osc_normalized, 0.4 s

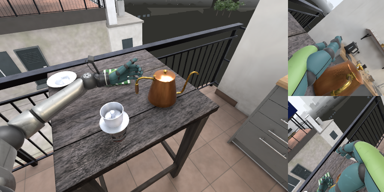R 438 -116 458, 19 94 -30, 98 -21 -5, 96, tips 15 -12 123, 21 106 124, 4 106 125, -13 107 122, -28 104 102. L 587 201 114, -9 -100 0, -100 9 0, 0, tips 64 -96 79, 23 -81 105, 4 -85 111, -13 -79 106, -32 -69 91. Camera 128 26 457, 69 23 -69, 32 -95 0

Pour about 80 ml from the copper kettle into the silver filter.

[0.000, 0.000, 0.000, 0.000, 0.000, 0.000, -1.00, 0.000, 0.000, 0.000, 0.000, 0.000, 0.000, 0.000, 0.000, 0.000, 0.000, 0.000, 0.000, 0.000, 0.000, 0.000, -0.061, -0.075, -0.031, 0.000, 0.000, 0.000, 1.00, 0.000, 0.000, 0.000, 0.000, 0.000, 0.000, 0.000, 0.000, 0.000, 0.000, 0.000, 0.000, 0.000, 0.000, 0.000]
